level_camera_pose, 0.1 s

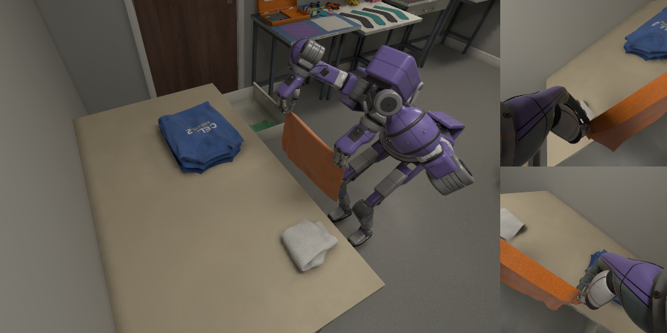R 161 659 928, 11 99 6, -87 12 -47, 0, tips 15 40 123, 22 55 125, 4 56 125, -12 49 122. L 312 658 652, 11 99 6, 87 -12 47, 0, tips 16 -43 122, 21 -59 125, 4 -56 124, -13 -54 122. Base. Camera 1697, 1 73 69, 100 -2 0
R540665482511599506413512453000t500500500i500500500m500500500r500500500 L578665413511599506587488547000t500500500i500500500m500500500r500500500 B500500500

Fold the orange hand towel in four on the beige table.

R540670482512599507413514453000t502517492i498487495m500493497 L579670412511599506587487547000t501487494i499511496m500503499
